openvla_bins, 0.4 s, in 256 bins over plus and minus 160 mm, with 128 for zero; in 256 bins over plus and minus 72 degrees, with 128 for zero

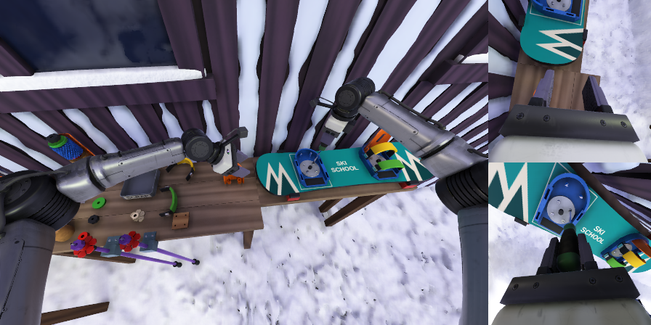R 308 -92 600, 0 57 82, 63 -64 44, 29. L -5 10 548, 70 34 62, 11 81 -57, 50. Base. Head -6 55. Camera 662, 0 -57 -82

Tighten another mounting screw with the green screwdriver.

128 124 123 128 110 102 1 128 128 128 128 128 128 136 128 128 128 128 128
